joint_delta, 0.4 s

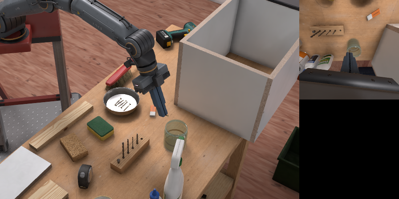R joints -40 52 46 2 60 4, 737 575 172, 27 27 -92, -59 81 6, 2. Torso joints 532. Camera 1728 331 1186, -72 14 -68, 17 98 2

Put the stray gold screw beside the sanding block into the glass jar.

R475580389487512539498
